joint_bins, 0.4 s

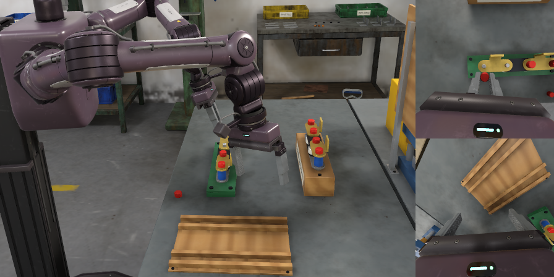R joints 123 55 -125 90 -76 11 78, 550 -367 181, 16 -5 -99, -69 71 -15, 110. L joints 109 38 -113 115 -63 -9 -31, 493 105 118, 33 -10 -94, -28 -96 0, 20. Torso joints 713. Base. Camera 387 -1262 684, 5 91 -41, 100 -7 -4

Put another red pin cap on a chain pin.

128 128 128 128 128 128 128 255 120 93 137 102 132 136 113 1 128 128 128 128
